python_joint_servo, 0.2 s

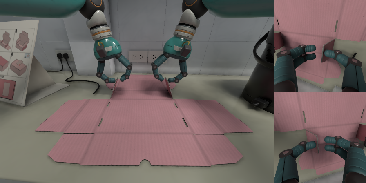R joints 79 38 -59 68 88 -84 -47, 563 -102 67, 0 25 -97, 1 97 25, 20, tips 0 -19 130, 12 18 131, -12 18 130. L joints 81 35 -61 66 88 -83 -45, 563 69 65, -1 -25 -97, -1 97 -25, 20, tips 0 19 129, 12 -18 130, -12 -18 130. Torso joints 486. Base. Head 0 27. Camera 199 0 212, 89 0 -46, 0 -100 0
right.servo_j([1.372, 0.671, -1.024, 1.186, 1.538, -1.466, -0.823])
right.gripper.move(0.020)
right.move_thumb(0.000, -0.019, 0.130)
right.move_index(0.012, 0.018, 0.131)
right.move_middle(-0.012, 0.018, 0.130)
left.servo_j([1.409, 0.607, -1.061, 1.148, 1.543, -1.445, -0.786])
left.gripper.move(0.020)
left.move_thumb(0.000, 0.019, 0.129)
left.move_index(0.012, -0.018, 0.130)
left.move_middle(-0.012, -0.018, 0.130)
torso.move(0.486)
base.move(0.000, 0.000, 0.000)
head.move(0.001, 0.479)

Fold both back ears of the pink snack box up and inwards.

right.servo_j([1.411, 0.666, -1.068, 1.180, 1.495, -1.523, -0.803])
right.move_thumb(0.000, -0.019, 0.129)
right.move_index(0.012, 0.018, 0.130)
right.move_middle(-0.012, 0.017, 0.130)
left.servo_j([1.450, 0.596, -1.107, 1.136, 1.503, -1.507, -0.766])
